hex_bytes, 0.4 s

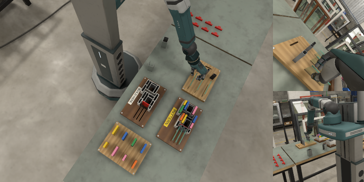R 388 1033 470, -6 99 -9, 85 0 -53, 21, tips 15 29 125, 21 65 125, 4 65 126. Base. Camera 1960, 2 94 33, 100 -2 0

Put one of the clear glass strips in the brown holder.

801804809800800800E317FF84D7FF8007CA7FF8007B37FF800800800
